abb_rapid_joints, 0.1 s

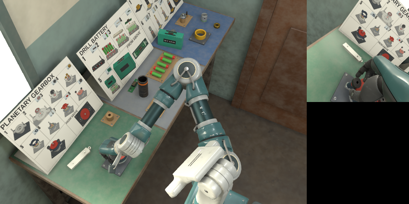R joints 116 45 -125 130 -126 66 -83, 475 -100 86, 0 -1 -100, 100 -1 0, 18, tips 15 24 124, 16 70 125, 6 44 74, -10 40 66, -21 39 60. Torso joints 668. Base. Camera 38 311 1265, 29 -51 -81, -88 -47 -2
MoveAbsJ [116.4,45.3,-125.1,130.5,-126.4,65.6,-83.5], vmax, fine, tool0;
g_MoveTo 18.3;
Set_thumb [15.3,23.6,124.5];
Set_index [15.5,70.3,125.5];
Set_middle [6.5,43.6,73.7];
Set_ring [-9.6,39.7,65.7];
Set_little [-21.4,39.3,59.5];
Set_torso [668.0];
Set_base [0.0,0.0,0.0];

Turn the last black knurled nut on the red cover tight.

MoveAbsJ [117.6,53.0,-127.2,128.8,-123.1,47.5,-113.1], vmax, fine, tool0;
g_MoveTo 18.6;
Set_thumb [15.2,23.7,124.5];
Set_index [15.5,70.1,125.5];
Set_middle [6.1,43.2,74.1];
Set_ring [-9.6,39.9,65.1];
Set_little [-21.4,38.8,59.7];
Set_base [0.0,-0.1,0.0];
